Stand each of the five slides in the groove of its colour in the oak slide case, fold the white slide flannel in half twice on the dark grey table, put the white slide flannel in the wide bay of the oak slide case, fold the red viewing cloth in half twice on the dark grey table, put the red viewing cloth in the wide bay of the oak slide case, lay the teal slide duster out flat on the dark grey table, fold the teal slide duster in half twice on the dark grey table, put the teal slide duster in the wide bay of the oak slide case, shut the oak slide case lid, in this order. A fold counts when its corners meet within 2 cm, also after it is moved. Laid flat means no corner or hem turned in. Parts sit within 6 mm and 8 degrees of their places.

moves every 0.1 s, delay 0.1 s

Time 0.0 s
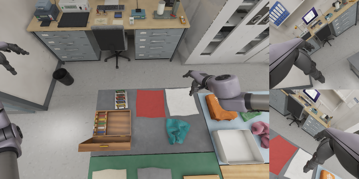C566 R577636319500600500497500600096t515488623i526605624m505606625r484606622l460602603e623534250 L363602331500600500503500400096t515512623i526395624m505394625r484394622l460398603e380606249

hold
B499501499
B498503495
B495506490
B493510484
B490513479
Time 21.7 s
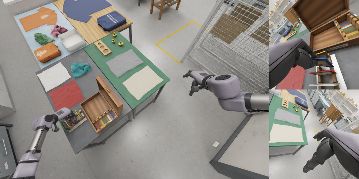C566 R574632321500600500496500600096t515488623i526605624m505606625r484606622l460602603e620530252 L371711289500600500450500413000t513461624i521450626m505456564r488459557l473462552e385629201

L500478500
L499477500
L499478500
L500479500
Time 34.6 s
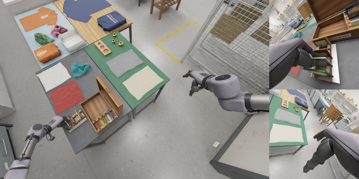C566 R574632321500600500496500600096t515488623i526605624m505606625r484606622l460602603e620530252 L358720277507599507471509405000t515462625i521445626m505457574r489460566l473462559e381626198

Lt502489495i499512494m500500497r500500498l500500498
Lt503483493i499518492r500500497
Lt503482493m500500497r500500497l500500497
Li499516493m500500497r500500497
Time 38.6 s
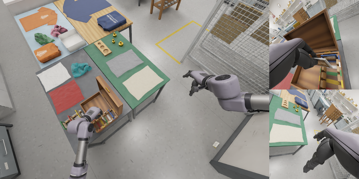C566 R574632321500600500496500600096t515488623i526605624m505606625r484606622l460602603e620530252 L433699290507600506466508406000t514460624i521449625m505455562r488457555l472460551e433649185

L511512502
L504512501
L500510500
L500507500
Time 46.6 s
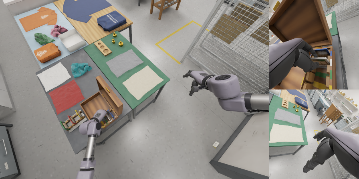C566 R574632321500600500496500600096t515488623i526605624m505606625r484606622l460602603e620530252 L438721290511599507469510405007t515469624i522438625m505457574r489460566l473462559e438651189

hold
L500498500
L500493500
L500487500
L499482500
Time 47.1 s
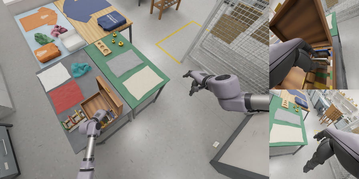C566 R574632321500600500496500600096t515488623i526605624m505606625r484606622l460602603e620530252 L438719290511599507469510405007t515469624i522438625m505457574r489460566l473463559e438650189

L495482499
L488484498
L481487496
L476488495500500501500
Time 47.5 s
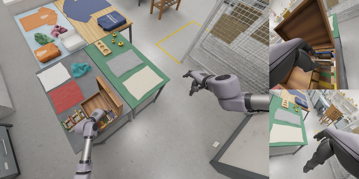C566 R574632321500600500496500600096t515488623i526605624m505606625r484606622l460602603e620530252 L435712289511599507469510405007t515469624i522438625m505457574r489460566l473463559e435650187

L473489494
L469492494
L466494494500499500500
L464495493
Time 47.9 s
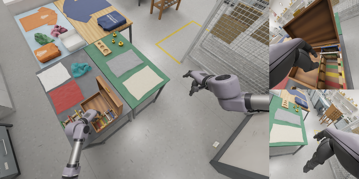C566 R574632321500600500496500600096t515488623i526605624m505606625r484606622l460602603e620530252 L423708287510599507469510405007t515469624i522438625m505457574r489460566l473463559e422647183

L461495491
L459496491500500501500
L458497491
L459498492500499501500
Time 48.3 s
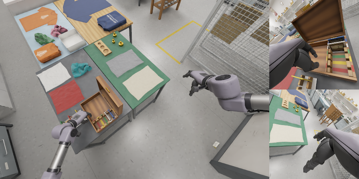C566 R574632321500600500496500600096t515488623i526605624m505606625r484606622l460602603e620530252 L408706284510599507470509405007t515469624i522438625m505457574r489460566l473463559e403638180

L457499492
L457500491
L458501491
L457503491
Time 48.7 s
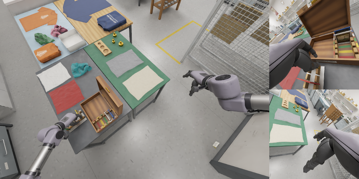C566 R574632321500600500496500600096t515488623i526605624m505606625r484606622l460602603e620530252 L387705279509599507470509405007t515469624i522438625m505457574r489460566l473463559e386626181

L458503491500499501500
L461503492
L464504493
L464504494500500501500
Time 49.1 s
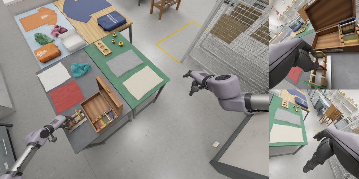C566 R574632321500600500496500600096t515488623i526605624m505606625r484606622l460602603e620530252 L370707275508599507471509405006t515469624i522438625m505457574r489460566l473463559e376616184

L469505493
L472507493
L475510495
L479512496
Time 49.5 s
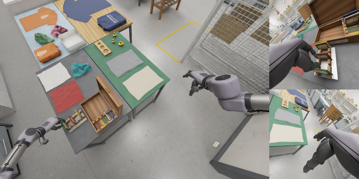C566 R574632321500600500496500600096t515488623i526605624m505606625r484606622l460602603e620530252 L356709273507599507471509405006t515469624i522438625m505457574r489460566l473463559e373613189

L486514497500499501500
L494513498
L498513499
L500512500
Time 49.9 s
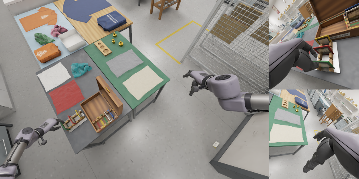C566 R574632321500600500496500600096t515488623i526605624m505606625r484606622l460602603e620530252 L351715271507600507472509405006t515469624i522438625m505457574r489460566l473463559e375618194

L500511500
L501509500
L500507500
L500504500
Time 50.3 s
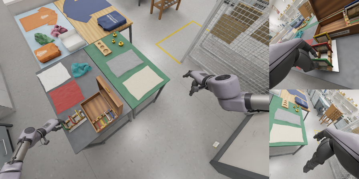C566 R574632321500600500496500600096t515488623i526605624m505606625r484606622l460602603e620530252 L351719271507600507472509405006t515469624i522438625m505457574r489460566l473463559e378622197

L500503500
hold
hold
hold
Li500501500
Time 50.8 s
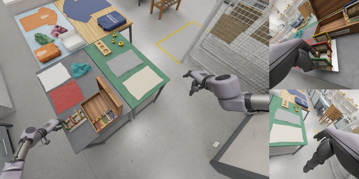C566 R574632321500600500496500600096t515488623i526605624m505606625r484606622l460602603e620530252 L351720271506600507472509404006t515469624i522438625m505457574r489460566l473463559e379623198

Lt500496500i500505500
hold
Li500505500
Lt500497500i500505500
Lt500497500i500505500
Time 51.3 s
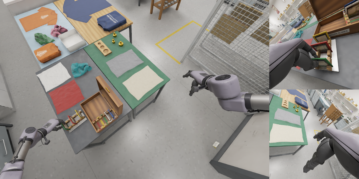C566 R574632321500600500496500600096t515488623i526605624m505606625r484606622l460602603e620530252 L351720271506600507472509404001t515465624i521443626m505457574r489460566l473463559e379623198

Lt500497501i500506500
Lt500497501
Lt500498499
Lt501491497i499509496m500500498r500500498l500500499
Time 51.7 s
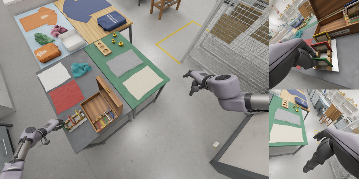C566 R574632321500600500496500600096t515488623i526605624m505606625r484606622l460602603e620530252 L351720271506600507472509404000t515463625i521447626m505457574r489460566l473463559e379623198

Lt502485494i499515493m500500497r500500497l500500497
Lt503483493i499516492m500500497r500500497
Lt503482493i498516492m500500497r500500497l500500498
Lt504484494m500500497r500500497l500500498
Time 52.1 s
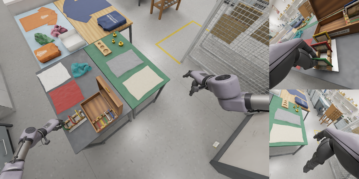C566 R574632321500600500496500600096t515488623i526605624m505606625r484606622l460602603e620530252 L351720271506600507472509404000t514461624i521450625m505457572r489460564l473462557e379623198

Lm500500497r500500497l500500498
Lm500500497r500500497l500500498
hold
L500499500m500500497r500499497l500499498
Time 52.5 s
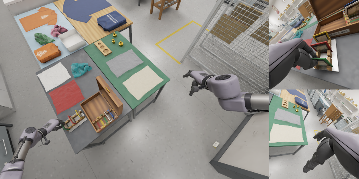C566 R574632321500600500496500600096t515488623i526605624m505606625r484606622l460602603e620530252 L351720271506600507472509404000t514461624i521450625m505457568r489460559l473463554e379623198

L500497500
L499494500
L499490500m500499498r500499499l500499499
L499487499
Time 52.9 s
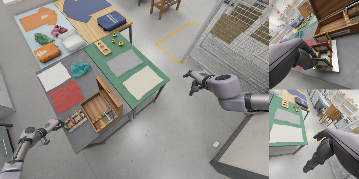C566 R574632321500600500496500600096t515488623i526605624m505606625r484606622l460602603e620530252 L351719272506600507472509404000t514461624i521450625m505457565r488459557l473462552e378622197

L499483500
L500480500m500499499r500499500l500499499
L500476500
L500473500
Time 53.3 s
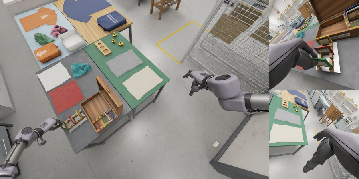C566 R574632321500600500496500600096t515488623i526605624m505606625r484606622l460602603e620530252 L351712271506600507472509404000t514461624i521450625m505455563r488458556l472461551e374616193

L500471500
L501473500
L505477501
L511482502500501499500t505483494
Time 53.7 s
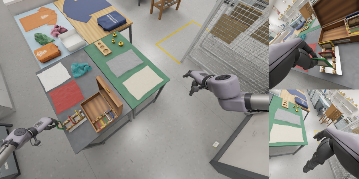C566 R574632321500600500496500600096t515488623i526605624m505606625r484606622l460602603e620530252 L351700271506600507472509404000t514461624i521450625m505455562r488457556l472460551e366602190

L516487503
L519491503
L522495503
L525497504
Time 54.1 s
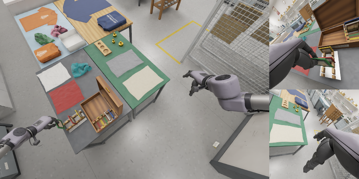C566 R574632321500600500496500600096t515488623i526605624m505606625r484606622l460602603e620530252 L357694272507600507471509405000t514461624i521449625m505455562r488457556l472460551e362592191

L529498505500501500500
L533498505
L536498506500501499500
L536498506
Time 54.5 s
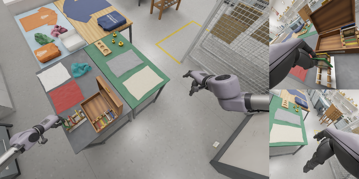C566 R574632321500600500496500600096t515488623i526605624m505606625r484606622l460602603e620530252 L370693274507600507470508405000t514461624i521449625m505455562r488457556l472460551e364595186

L536498507
L538499506
L538500506501501501500
L537500506
